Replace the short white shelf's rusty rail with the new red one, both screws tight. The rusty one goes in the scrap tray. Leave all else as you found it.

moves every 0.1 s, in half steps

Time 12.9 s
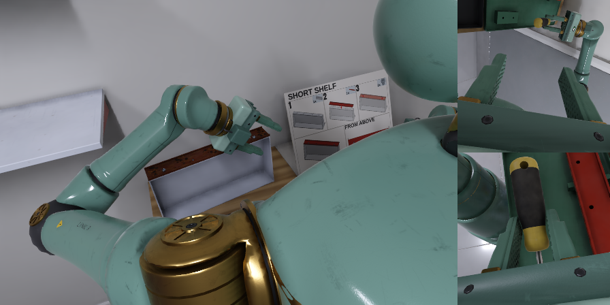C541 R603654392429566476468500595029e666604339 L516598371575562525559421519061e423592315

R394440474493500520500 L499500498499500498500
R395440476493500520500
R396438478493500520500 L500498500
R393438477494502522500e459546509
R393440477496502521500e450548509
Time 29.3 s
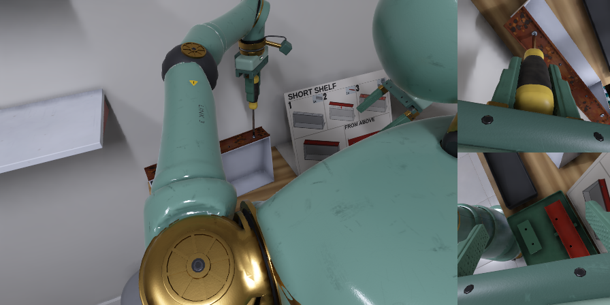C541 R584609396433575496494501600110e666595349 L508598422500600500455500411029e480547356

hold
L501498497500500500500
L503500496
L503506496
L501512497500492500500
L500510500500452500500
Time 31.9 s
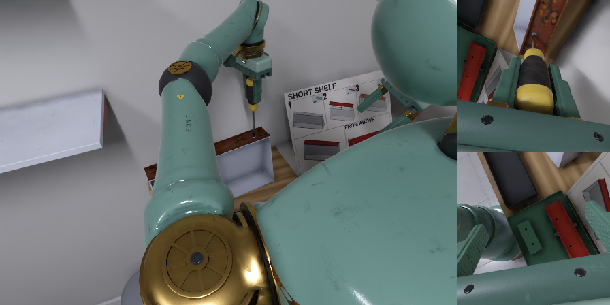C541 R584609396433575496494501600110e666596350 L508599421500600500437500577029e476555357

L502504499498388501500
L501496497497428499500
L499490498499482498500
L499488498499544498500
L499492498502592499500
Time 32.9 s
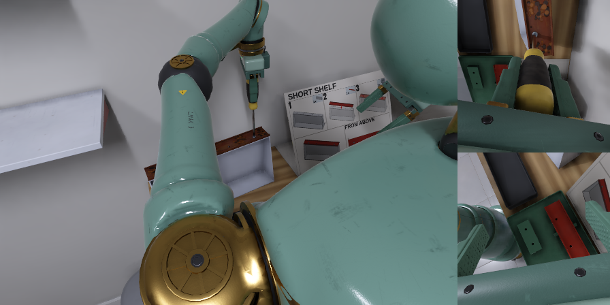C541 R584609396433575496494501600110e666596350 L508598421501600500500500600029e477552356

L499498503502618499500
L501498502502618499500e502498499
L500498500504618500500
L500500500503618501500
L500498500502618499500
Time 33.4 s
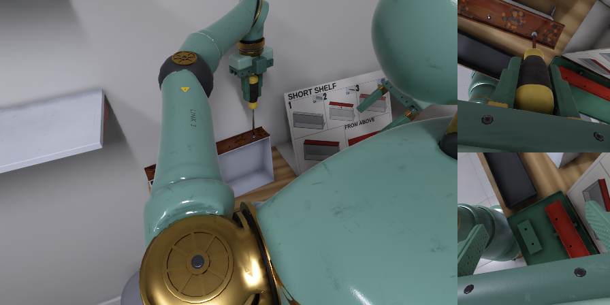C541 R584609396433575496494501600110e666595350 L508598422500600500589500545029e478550356

L503498501501618497500
L503498501502618499500
L502498499502618499500
L502498499502618499500
L502500499502618499500
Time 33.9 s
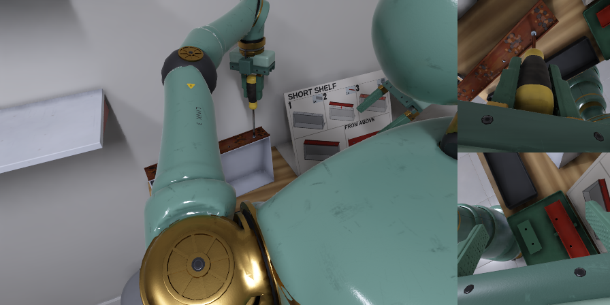C541 R584609396433575496494501600110e666595350 L508598422500600500581500441029e479548356

L502498499502618499500
L501498497502618499500
L501498497502618499500
L501498497502618499500
L501498497501610497500
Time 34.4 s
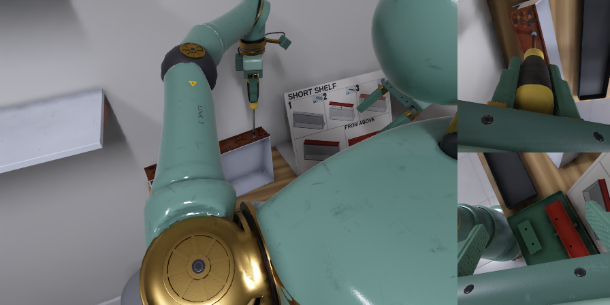C541 R584609396433575496494501600110e666595350 L509598422500600500484500401029e479547356

L501500497500570500500
L499500498500526500500
hold
L500498500500500500500
hold
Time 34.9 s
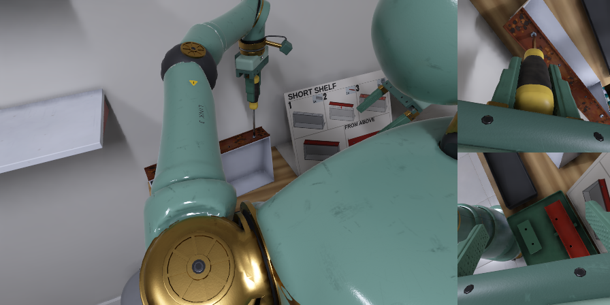C541 R584609396433575496494501600110e666595350 L509598422501600500455500411029e480547356

hold
L499506498
L499514498500492500500
L500510500500452500500
L500506500498408501500
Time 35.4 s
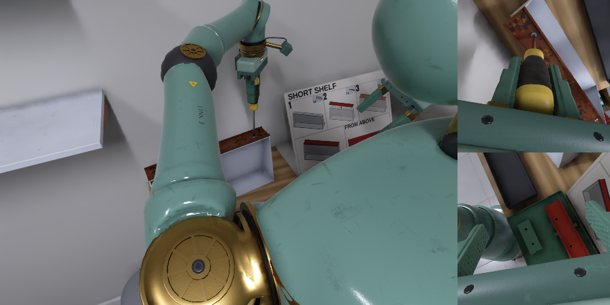C541 R584609396433575496494501600110e666595350 L509599422500600500468500405029e479547356

L498506501498386501500e498514505
L498506501498382501500
L497506502498380501500
L496506500498380501500
L497506499498380501500
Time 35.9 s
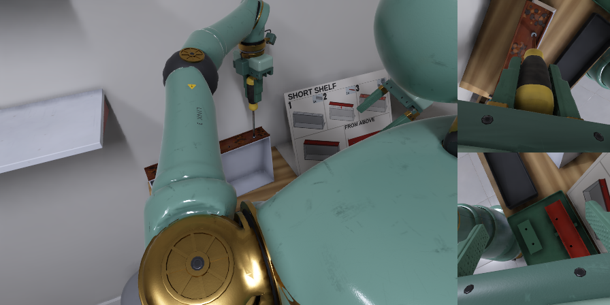C541 R584609395433574496494501600110e666595349 L508599422500600500568500427029e479549356

L497506499498380501500
L497506499498380501500
L497506499498380501500
L496506497498380501500
L498506497498380501500
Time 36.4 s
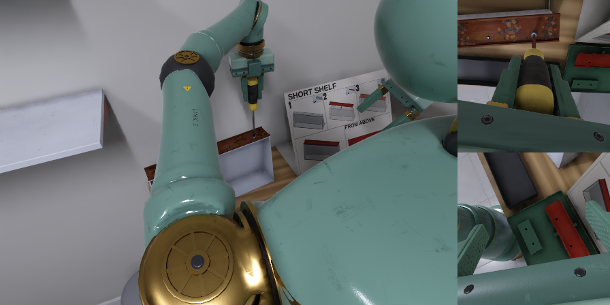C541 R584609396433574496494501600110e666595349 L508599422501600500596499527029e478550356

L499504498497380502500
Re500502500 L499504498497382502500e499516503
L501504497497382502500
L498504497498380501500
L498504497497380499500
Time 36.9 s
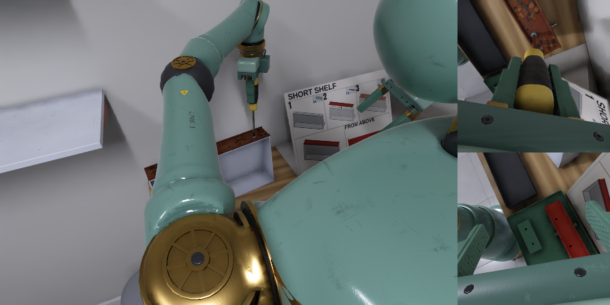C541 R584609396433574496494501600110e666595349 L508599421500600500520500598029e477553357

L501504497497380499500
L501504497497380502500
L502504499498380501500
L502504499498380501500
L502502499497388499500
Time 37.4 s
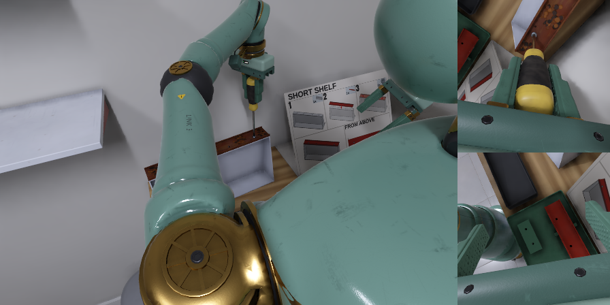C541 R584609396433574496494501600110e666595349 L508599421500600500422500562029e477555357

L500496500497428499500
L499490498500480500500
L499488498502544499500
L498492497502592499500
L499496498502614499500
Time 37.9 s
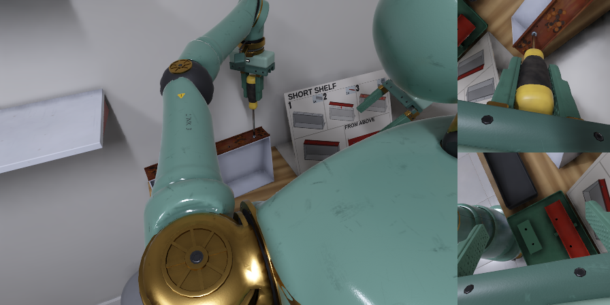C541 R584609396433574496494501600110e666595349 L508597421501600500424501565029e477554357

L498500501502618499500
L498498501502618499500
L499498498503618501500e500498500
L500498500503618501500
L498500501502618499500
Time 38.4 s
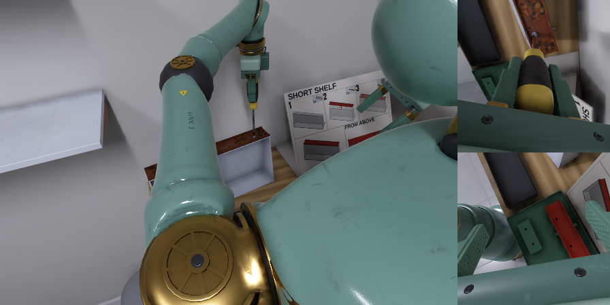C541 R584609396433575496494501600110e666596350 L508598421500600500512500599029e478552357

L499498503502616499500
L500498500502618499500
L502498499502618499500
L501498502502618499500
L501498502502618499500
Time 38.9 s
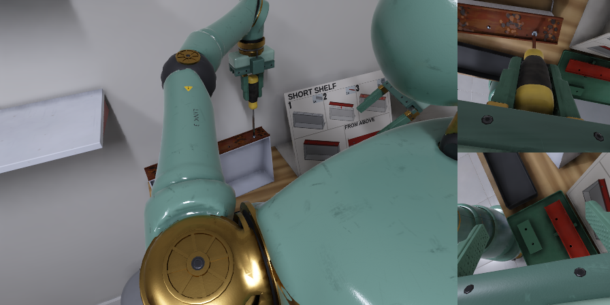C541 R584609396433575496494501600110e666596350 L508597422500600500594500535029e479550356

L500498500503618498500
L502500499502618499500
L502498499502618499500
L502498499502618499500
L502498499502618499500
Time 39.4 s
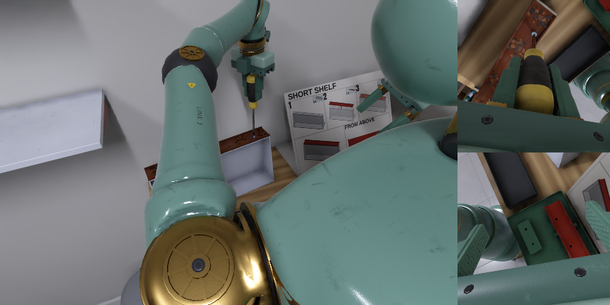C541 R584609396433575495494501600110e666596350 L508597422500600500574500433029e479548356

L501498497502618499500
L503498496502618499500
L501498497502618499500
L501500497500610500500
L501498497500570500500
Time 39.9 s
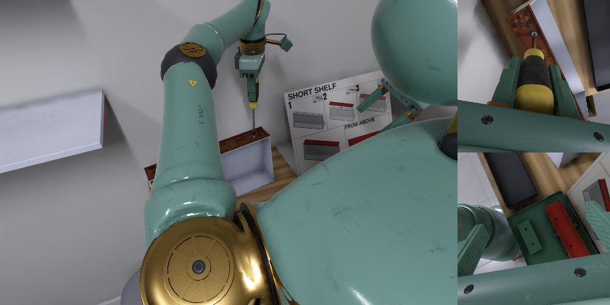C541 R584609396433575496494501600110e666596350 L509597422500600500465500406029e480547356

L501498497500526500500
hold
hold
L500508500500500500500
L500514500500492500500
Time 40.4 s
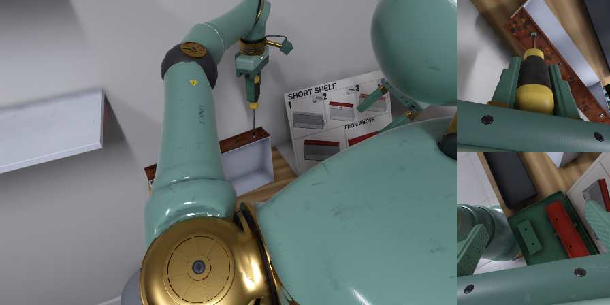C541 R584609396433575496494501600110e666596350 L509598422500600500455500411029e480547356

L500510500500452500500
L498506501498408501500
L498506501498386501500e497514504
L498506501498380501500
L496506500498380501500
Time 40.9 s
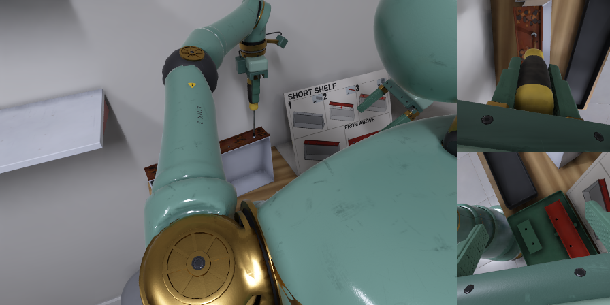C541 R584609396433574496494501600110e666595349 L509599422500600500520500402029e479549356

L496506500497380499500
L497506499498380501500
L497506499498380501500
L497506499498380501500
L497506499498380501500
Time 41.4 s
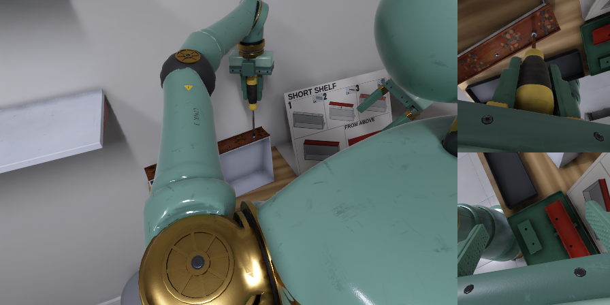C541 R584609396433574496494501600110e666595349 L508599422501600500596499473029e478550356

L499506498497382502500
L499504498497382502500
L498504497498380501500
Re500502500 L498504497498380501500e492516502
L498504497498380501500
